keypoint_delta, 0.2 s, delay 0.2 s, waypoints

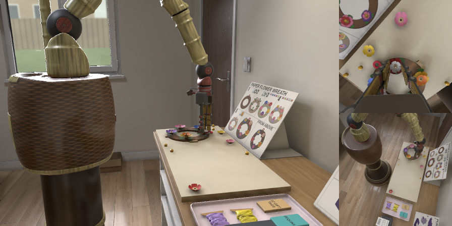R 161 377 1308, 0 100 0, -54 0 -84, 35. Base. Camera 445, 0 22 97, 100 2 0

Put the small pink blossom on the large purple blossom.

R499500500510499511494499489 B500499500
